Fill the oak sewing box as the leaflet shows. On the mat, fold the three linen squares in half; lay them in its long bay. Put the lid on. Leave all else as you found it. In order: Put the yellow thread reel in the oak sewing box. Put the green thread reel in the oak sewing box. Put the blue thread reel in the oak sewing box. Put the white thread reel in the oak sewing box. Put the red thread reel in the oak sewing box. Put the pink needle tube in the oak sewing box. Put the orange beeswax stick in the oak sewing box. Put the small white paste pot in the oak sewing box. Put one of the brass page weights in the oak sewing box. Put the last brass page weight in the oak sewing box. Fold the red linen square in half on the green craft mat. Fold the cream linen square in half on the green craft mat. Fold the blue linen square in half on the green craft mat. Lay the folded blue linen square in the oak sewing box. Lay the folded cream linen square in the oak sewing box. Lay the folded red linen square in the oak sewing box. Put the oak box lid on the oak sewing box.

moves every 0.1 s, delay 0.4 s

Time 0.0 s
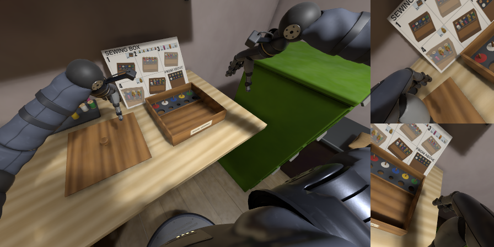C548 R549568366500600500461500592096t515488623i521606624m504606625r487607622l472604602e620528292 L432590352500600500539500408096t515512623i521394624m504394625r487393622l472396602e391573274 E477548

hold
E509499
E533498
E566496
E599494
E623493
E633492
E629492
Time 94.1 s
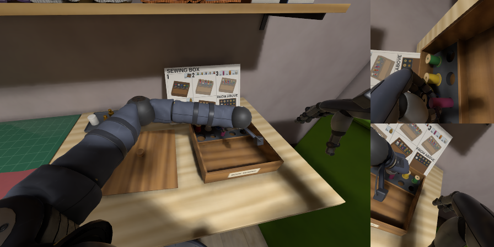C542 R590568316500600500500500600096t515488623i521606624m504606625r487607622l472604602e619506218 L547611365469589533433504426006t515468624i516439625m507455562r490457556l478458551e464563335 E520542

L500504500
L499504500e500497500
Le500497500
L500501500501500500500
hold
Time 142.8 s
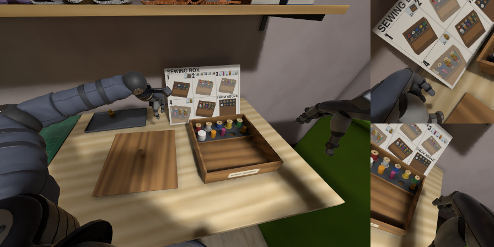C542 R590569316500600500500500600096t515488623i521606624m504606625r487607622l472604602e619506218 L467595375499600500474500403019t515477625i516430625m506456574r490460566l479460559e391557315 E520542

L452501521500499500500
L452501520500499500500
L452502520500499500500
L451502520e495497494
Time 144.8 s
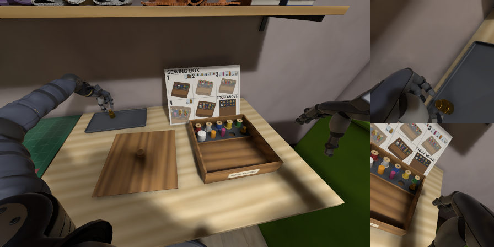C542 R590569316500600500500500600096t515488623i521606624m504606625r487607622l472604602e619506218 L389610408500600500479499402019t515477625i516430625m506456574r490460566l479460559e383560306 E520542

hold
hold
hold
L500500500
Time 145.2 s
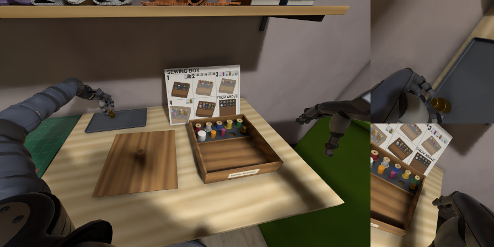C542 R590569316500600500500500600096t515488623i521606624m504606625r487607622l472604602e619506218 L389614408500600500479500402019t515477625i516430625m506456574r490460566l479460559e383561306 E520542

L501501500t500495500i500504500
Lt500494500
Lt500494500i500505500
L500500500t500495500i500505500
Lt500495500i500505500
Lt500495500i500505500
Lt500497500i500505500
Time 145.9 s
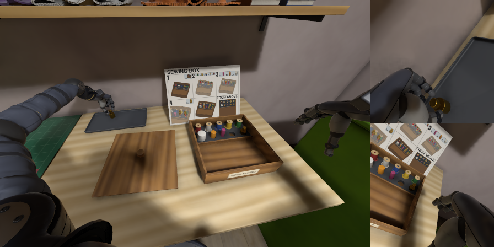C542 R590569316500600500500500600096t515488623i521606624m504606625r487607622l472604602e619506218 L389615408500600500479500402014t515473625i516432625m506456574r490460566l479460559e383562306 E520542

Lt500498499i500502499
Lt500491497i501508497m500500499r500500499l500500499
Lt501483494i502515494m500500497r500500497l500500497
Lt502479493i503519493
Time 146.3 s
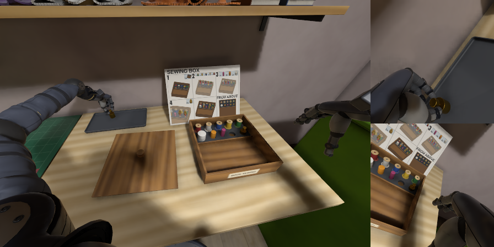C542 R590569316500600500500500600096t515488623i521606624m504606625r487607622l472604602e619506218 L389615408500600500479500402006t515468625i516437626m506456574r490460566l479460559e383562306 E520542

Lt502480493m500500497r500500497
Lm500500497r500500497l501499498
Lm500500497l501499498
Lm500500497r500500497l500499498
L500499500
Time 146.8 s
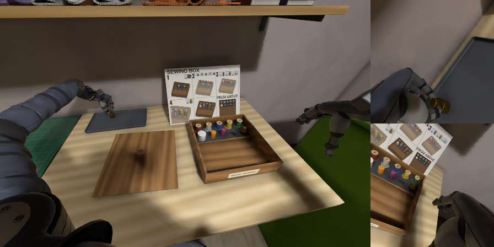C542 R590569315500600500500500600096t515488623i521606624m504606625r487607622l472604602e619506218 L389615408500600500479499402004t515466624i516439625m506456572r490460563l479460557e383562306 E520542

L500495500m500500497r500500497l500500498
L500489500
L500482499m500500497r499499498l500499498
L500476498
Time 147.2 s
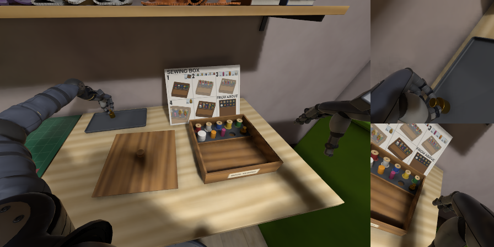C542 R590569316500600500500500600096t515488623i521606624m504606625r487607622l472604602e619506218 L389615408500600500479500402004t515466624i516439625m506456568r491460560l479459554e383562306 E520542

L500469496m500500497l500499499
L502465494m500499498r500499499l500500499
L512466490500501500500
L524470486500502500500
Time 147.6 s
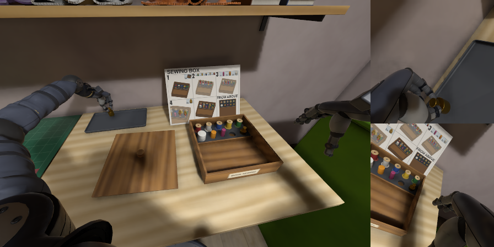C542 R590569315500600499500501600096t515488623i521606624m504606625r487607622l472604602e619506218 L389610408500600500479499402004t515466624i516439625m506456565r490459557l478459552e383561306 E520542

L534482482500503500500r500498499
L541492481500503500500
L544498481499503499500
L544498481499503499500
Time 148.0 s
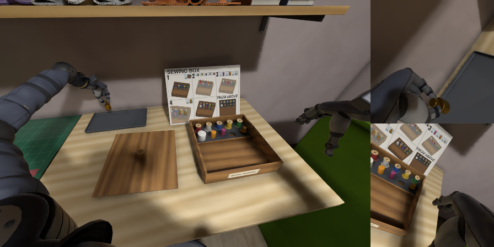C542 R590569315500600499500501600096t515488623i521606624m504606625r487607622l472604602e619506218 L392596405500600500478500402004t515466624i516439625m507455563r490458556l478458551e381558303 E520542

Re500500499 L544498481500504500500e498496496
L544498480500504500500
L544497480500503499500
L544499481500503499500
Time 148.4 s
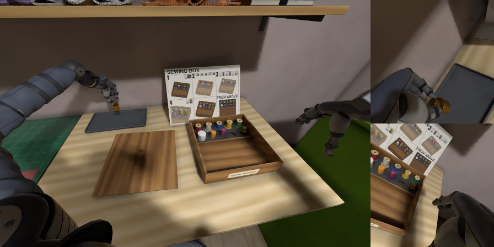C542 R590569315500600499500501600096t515488623i521606624m504606625r487607622l472604602e619506218 L412593395500600500474500404004t515466624i516439625m507455563r490457556l478458551e378557299 E520542

L544498481500504500500
L544498481499504500500
L544498481499504500500
L544498481500503500500
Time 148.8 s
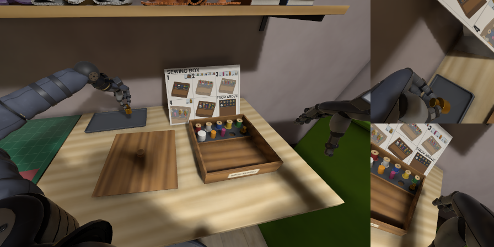C542 R590569316500600499500501600096t515488623i521606624m504606625r487607622l472604602e619506218 L429592388500600500469500405004t515466624i516439625m507455563r490457556l478458551e377556298 E520542

L544498481500503499500
L544498481500504499500e512498517
L545498482500504500500e515497519
L545498485500503500500e520498523
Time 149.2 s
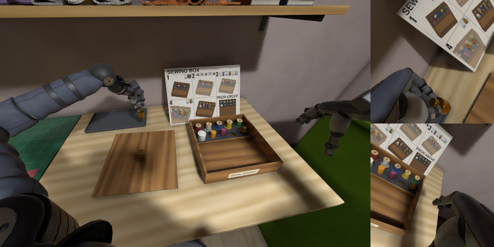C542 R590569315500600499500501600096t515488623i521606624m504606625r487607622l472604602e619506218 L450592379500600500464500407004t515466624i516439625m507455563r490457556l478458551e381556304 E520542

L546499490500503500500
L547499495500503500500
L548499498500503500500
L548500498500503500500
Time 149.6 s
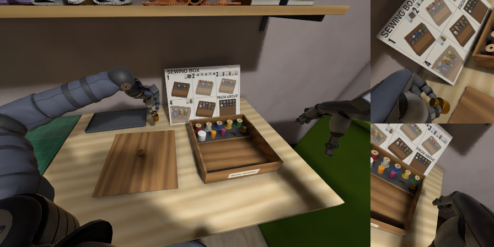C542 R590569315500600499500501600096t515488623i521606624m504606625r487607622l472604602e619506218 L469591371500600500459500409004t515466624i516439625m507455563r490457556l478458551e388556312 E520542

L548500498500503500500
L548500498500503499500e538497522
L548500499500503499500
L547499499501503500500
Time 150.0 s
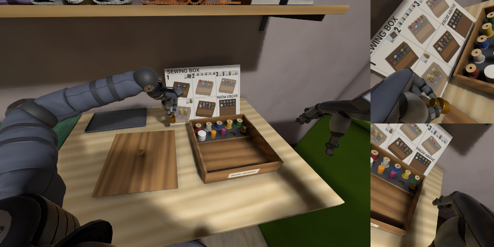C542 R590569315500600500500500600096t515488623i521606624m504606625r487607622l472604602e619506218 L487591370500600500455500411004t515466624i516439625m507455563r490457556l478458551e398556321 E520542

L547500498500503500500
L547500498500503500500
L548500498
L548499498501503499500e543497508
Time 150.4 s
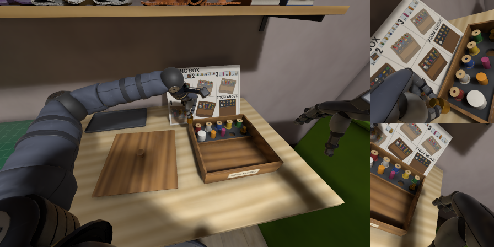C542 R590569316500600500500500600096t515488623i521606624m504606625r487607622l472604602e619506218 L508592369500600500451500413004t515466624i516439625m507455563r490457556l478458551e415556331 E520542

L548499498501503499500e543496504
L547499498501503500500e544496502
L547500498500503500500e546498500
L545501498500503499500e542500497
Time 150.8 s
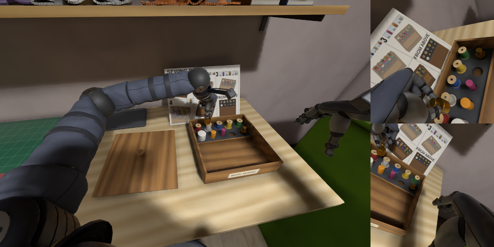C542 R590569315500600499500501600096t515488623i521606624m504606625r487607622l472604602e619506218 L528592368500600499448499414004t515466624i516439625m507455563r490457556l478458551e433556336 E520542

L539508498501502499500e536503497
L529516499501502500500e528506496
L516522500
L505526500
